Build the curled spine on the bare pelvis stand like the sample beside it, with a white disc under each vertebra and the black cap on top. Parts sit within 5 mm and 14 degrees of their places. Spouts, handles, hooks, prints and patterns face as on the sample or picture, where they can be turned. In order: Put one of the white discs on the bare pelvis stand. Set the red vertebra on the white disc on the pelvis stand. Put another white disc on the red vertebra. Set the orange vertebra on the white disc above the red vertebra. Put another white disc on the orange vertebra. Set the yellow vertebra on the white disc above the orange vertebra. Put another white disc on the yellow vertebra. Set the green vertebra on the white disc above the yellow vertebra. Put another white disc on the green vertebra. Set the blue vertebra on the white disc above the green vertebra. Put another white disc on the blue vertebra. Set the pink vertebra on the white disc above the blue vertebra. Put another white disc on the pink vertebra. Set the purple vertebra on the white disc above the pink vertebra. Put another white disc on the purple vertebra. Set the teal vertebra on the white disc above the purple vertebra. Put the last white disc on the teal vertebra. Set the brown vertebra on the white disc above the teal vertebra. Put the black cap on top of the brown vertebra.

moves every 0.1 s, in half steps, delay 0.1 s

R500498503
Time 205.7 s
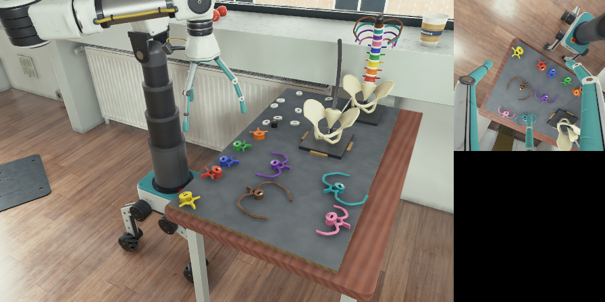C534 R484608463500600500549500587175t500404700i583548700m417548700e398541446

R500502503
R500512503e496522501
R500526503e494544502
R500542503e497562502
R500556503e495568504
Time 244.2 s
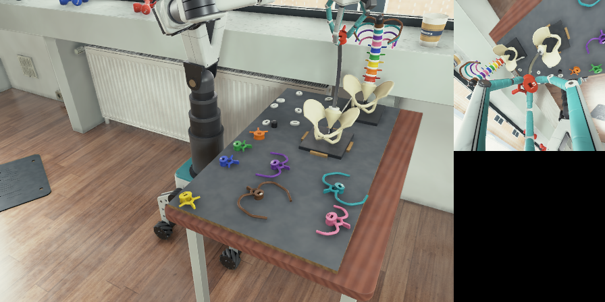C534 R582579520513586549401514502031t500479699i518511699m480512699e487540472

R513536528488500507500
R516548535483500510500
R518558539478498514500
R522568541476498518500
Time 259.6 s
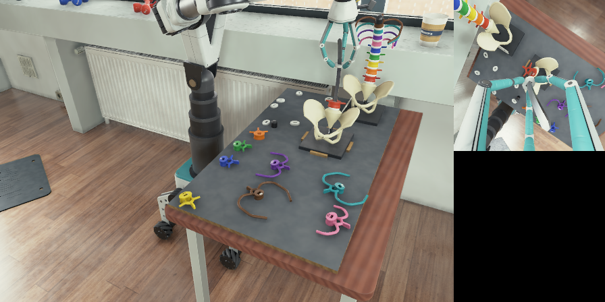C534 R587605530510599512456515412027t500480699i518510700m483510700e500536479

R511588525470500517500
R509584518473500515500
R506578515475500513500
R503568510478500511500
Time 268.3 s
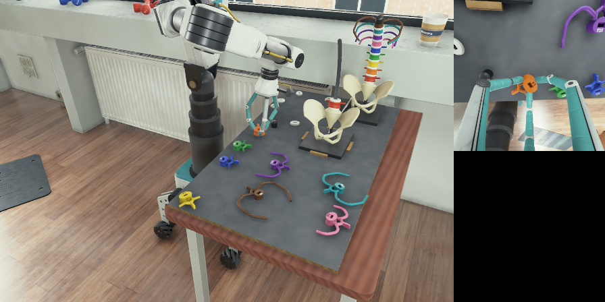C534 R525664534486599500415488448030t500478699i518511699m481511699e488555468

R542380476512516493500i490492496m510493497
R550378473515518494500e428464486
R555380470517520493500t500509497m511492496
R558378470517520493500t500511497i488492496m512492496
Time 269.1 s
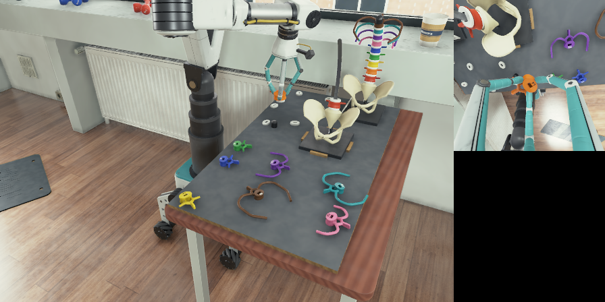C534 R542624526496598518406503465030t500478699i518510699m481511699e470545466

R562384469519522496500e494478505
R563384471521520495500
R564386473521520495500
R566386472519520496500
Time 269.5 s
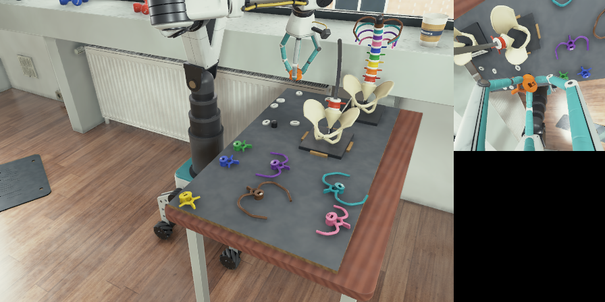C534 R553605521502595530403509478030t500478699i518510699m481510699e469541466

R568388475520520497500
R571392478520520497500e536478516
R570402484520520497500e540476518
R565414487519518499500
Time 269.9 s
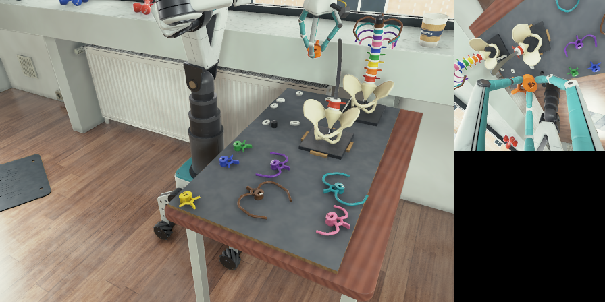C534 R565586517508591541401512491030t500478699i518510699m481510699e474538468

R558434495514514499500
R551454502512510499500
R540480510507508500500
R529500516504506499500
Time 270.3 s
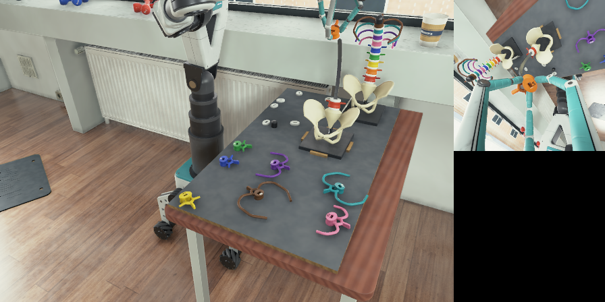C534 R576573515512587549401513501030t500478699i518510699m481510699e481535472

R519514519
R512516516
R505510511502500499500
hold
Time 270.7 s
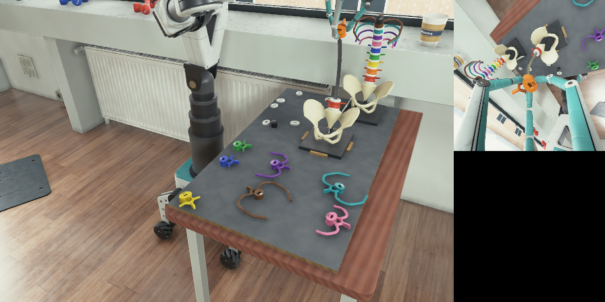C534 R580574517513586550401513504030t500478699i518510699m481510699e484535472

hold
hold
R499502506498500501500
R499506508
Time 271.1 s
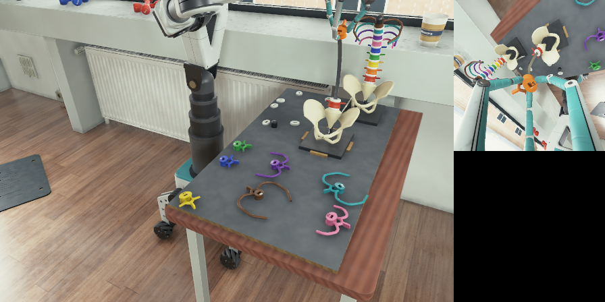C534 R580575518514585551401513504030t500478699i518510699m481510699e484536472

R500508510i488491495m512491495
R502510509
R503510510
R503512510
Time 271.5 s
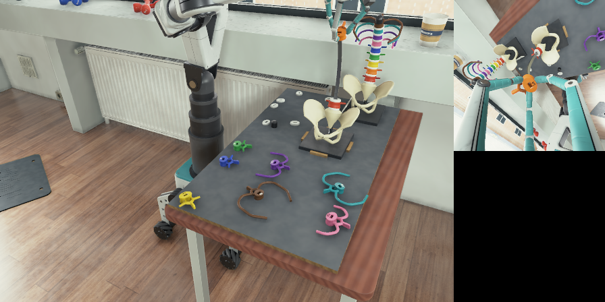C534 R580576519513585550401513504029t500478699i518509699m481510699e485536472

R504512512
R505514514
R507520517497500502500
R510528520495498504500
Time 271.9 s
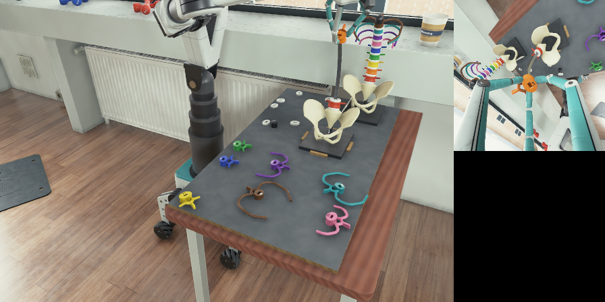C534 R581579520513585550401513504029t500478699i518509699m481510699e485537472

R513536528490498507500t500510497m511491496
R516546533484500509500
R518556539479500513500
R521566539476500515500e556486533
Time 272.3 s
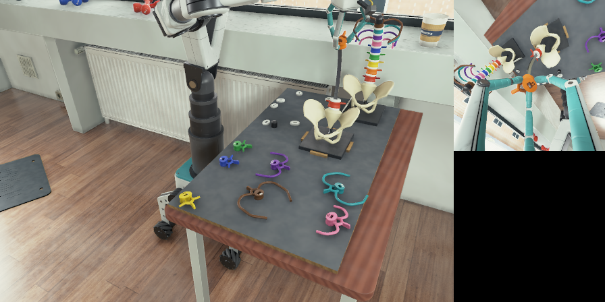C534 R583585523510588546400510503030t500478699i518509699m481510699e490537474

R522572541476498518500
R521578539474498519500t501509498i490493497m509494497
R519582536473498520500t501508499i492494498m506495498
R516584533471500518500i492494497
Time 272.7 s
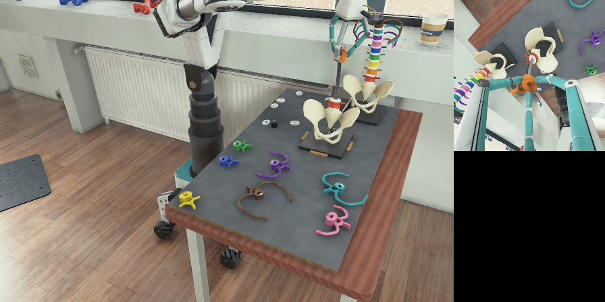C534 R586598528500594534400500501030t500477699i518509699m481510699e500535480

R514584529473500517500t501509498
R512584526472500516500
R508580521473500515500
R507574517475500513500e552510544
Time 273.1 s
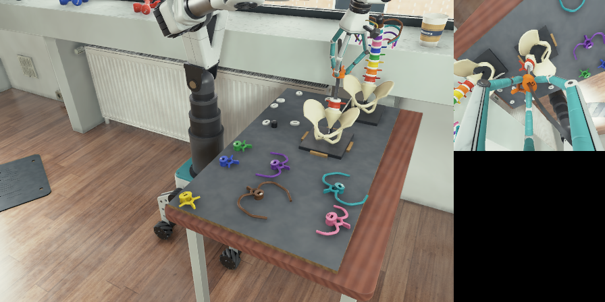C534 R588613532489598518401489502030t500477700i518509699m481510699e512536488

R504564512478500511500e546512539
R503556510482500509500e539508536
R500546507485500506500e530510528
R499538506488500507500e527514523
